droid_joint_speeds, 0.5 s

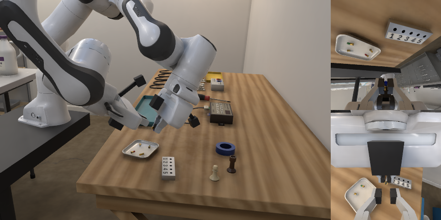R joints 21 22 14 116 -152 18 -33, 588 26 134, 75 40 -52, 51 -86 8, 14. L joints -7 43 36 91 5 68 -128, 625 45 109, -41 -33 -85, 51 -86 8, 5. Camera 832 -712 443, -22 91 -34, 97 25 3

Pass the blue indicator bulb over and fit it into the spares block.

[0.00, 0.08, -0.01, -0.08, -0.01, 0.00, -0.01, 0.82, 0.00, 0.00, 0.00, 0.00, 0.00, 0.00, 0.00, 0.94]
